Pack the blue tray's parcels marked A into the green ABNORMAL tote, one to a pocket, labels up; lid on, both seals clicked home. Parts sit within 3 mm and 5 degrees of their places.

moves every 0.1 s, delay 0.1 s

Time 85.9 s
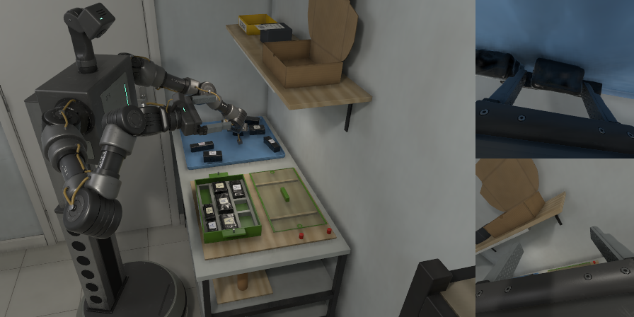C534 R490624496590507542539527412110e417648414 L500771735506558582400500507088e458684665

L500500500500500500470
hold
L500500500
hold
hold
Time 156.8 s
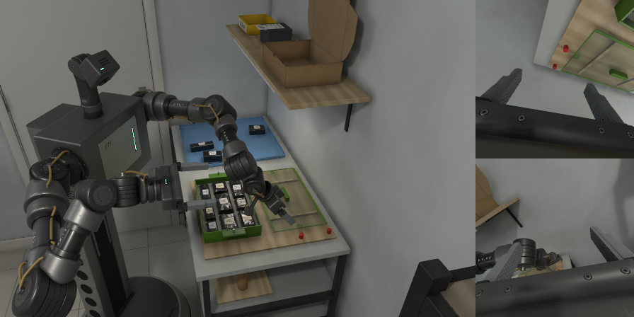C534 R483651447597507524521527406110e397676379 L542727504554581521464500593102e484647540

hold
hold
hold
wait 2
L500500501
L501503503498498502500
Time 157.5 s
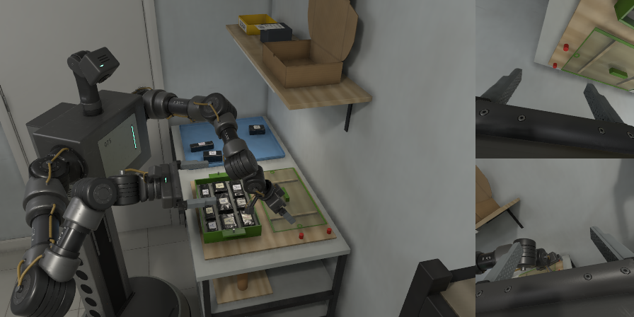C534 R484650447597507524521527406110e396674379 L542726504554581521464500593102e484646540

L502508507495496504500
L504513513492493506500
L505518518489491509500
L505521521487489511500
L505524525484486513500e520506540
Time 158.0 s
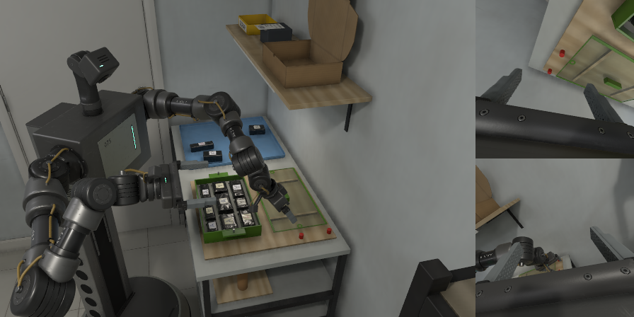C534 R483650446597507524521527406110e396674379 L543731508546587517455506589102e488647547

L505524527482484514500
L505523530480482515500
L504521532479480515500
L505518535478479515500e515516565
L506514537477479515500e510513568
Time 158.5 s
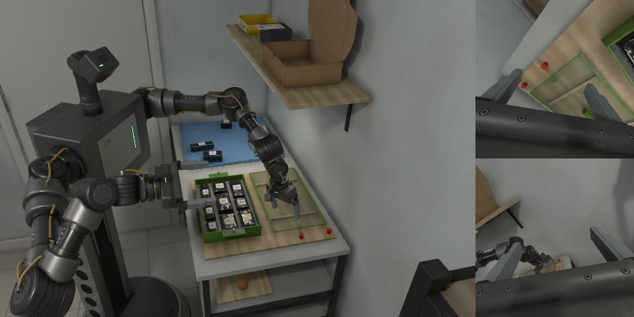C534 R483650446597507524521527406110e396674379 L546743522521598497429517568102e498653572

L506510540476478515500e505514571
L506506542476478515500e500519572
L507500544476478513500e494516573
L507497547477479512500
L507491548479481510500
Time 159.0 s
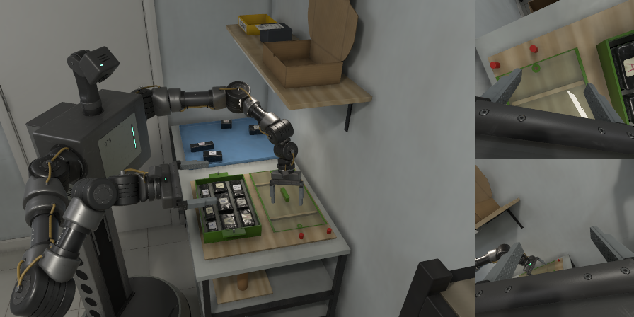C534 R484650447597507524521527406110e396674379 L549747543505592461405517528102e500661607

L506489549480482509500
L505487548482483507500e477509556
L504487546484485505500e476506550
L502486542486487504500e476504543
L501488538488490503500
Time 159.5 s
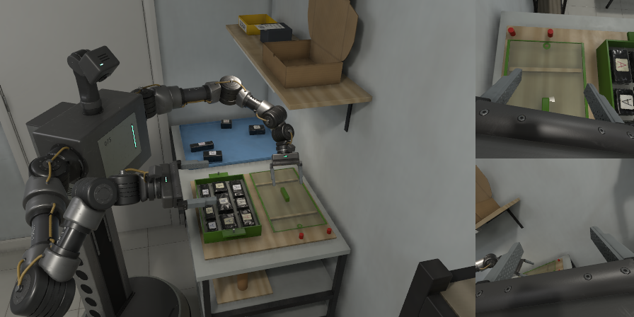C534 R484650447597507524521527406110e396674379 L552741569510574433401506491102e487667641

L501487532490492502500
L499491524493494502500
L499493516495496501500
L500497508
L500499503499499500500
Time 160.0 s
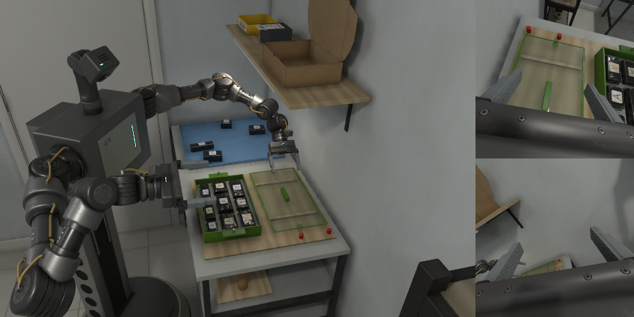C534 R484650447597507524521527406110e396674379 L552736582516564425402500479102e480669651

hold
hold
hold
L500503500
L500508500500500500481
L500517500
